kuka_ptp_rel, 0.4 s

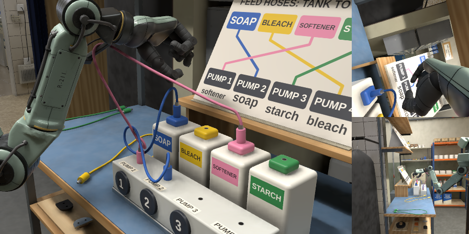R joints -19 38 119 28 -90 -50, 661 316 275, 67 20 -71, 12 92 38, 13, tips 22 33 129, 23 79 130, 8 52 89, -14 49 80. Torso joints 546. Base. Camera 904 -453 443, -31 89 -32, 94 33 0

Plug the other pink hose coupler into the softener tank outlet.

PTP_REL {A1 -11.75, A2 1.14, A3 -2.38, A4 -9.98, A5 -5.46, A6 7.36}
GRIP(12.9)
